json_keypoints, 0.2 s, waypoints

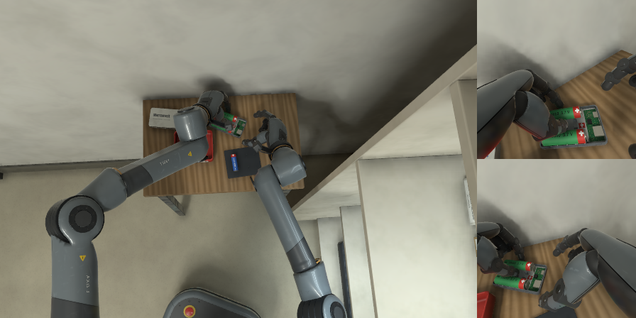R 748 102 38, 1 65 -76, 99 -12 -9, 47, tips 17 3 124, 27 89 125, 6 44 75, -13 40 66. L 768 198 20, 4 -30 -95, -96 -28 5, 9, tips 17 -29 124, 25 -64 125, 6 -45 63, -14 -43 56. Base. Camera 384 31 1176, 23 7 -97, 35 -94 2
{"right": {"points": [746.4, 23.9, 129.4, 714.8, 105.9, 41.2, 780.8, 97.9, 35.3], "thumb": [16.7, 3.4, 123.6], "index": [27.5, 89.5, 124.8], "middle": [5.6, 43.9, 75.0], "ring": [-13.1, 40.3, 66.4]}, "left": {"points": [763.4, 234.1, 134.2, 753.8, 193.9, 20.6, 782.1, 202.0, 19.1], "thumb": [16.9, -28.7, 123.5], "index": [25.1, -64.1, 124.8], "middle": [5.6, -45.1, 63.1], "ring": [-13.6, -43.2, 56.3]}, "base": [0.0, 0.0, 0.000]}

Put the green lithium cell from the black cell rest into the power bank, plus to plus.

{"right": {"points": [746.6, 23.5, 129.4, 715.0, 105.6, 41.2, 781.1, 97.5, 35.3], "thumb": [16.5, 2.8, 123.7], "index": [27.7, 89.3, 124.8], "middle": [5.6, 43.9, 74.4], "ring": [-13.2, 40.3, 66.1]}, "left": {"points": [763.9, 235.2, 134.2, 753.2, 193.7, 21.0, 783.2, 202.2, 19.4], "thumb": [16.9, -26.2, 123.5], "index": [24.8, -64.4, 124.8], "middle": [5.6, -44.8, 63.7], "ring": [-13.4, -42.7, 56.3]}, "base": [0.2, 0.0, 0.000]}
